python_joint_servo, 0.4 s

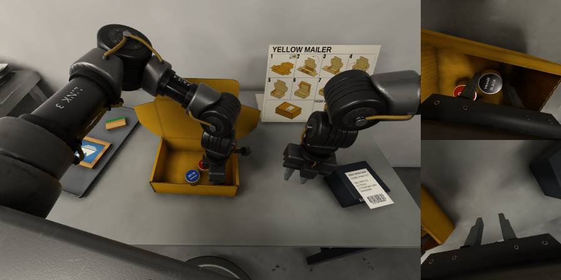R joints 102 22 -112 119 -70 2 6, 439 -154 108, 0 0 -100, -1 -100 0, 35. L joints 91 8 -115 108 -66 -7 -70, 429 75 20, 0 0 -100, -98 -20 0, 48. Torso joints 704. Base. Head 14 52. Camera 123 18 614, 60 15 -78, 25 -97 0
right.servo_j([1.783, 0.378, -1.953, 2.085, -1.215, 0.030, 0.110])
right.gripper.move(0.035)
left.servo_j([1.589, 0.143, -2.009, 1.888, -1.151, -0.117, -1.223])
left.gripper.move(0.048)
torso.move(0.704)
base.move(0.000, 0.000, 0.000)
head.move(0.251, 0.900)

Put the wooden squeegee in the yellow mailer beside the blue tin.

left.servo_j([1.601, 0.145, -2.001, 1.899, -1.158, -0.106, -1.215])
left.gripper.move(0.060)
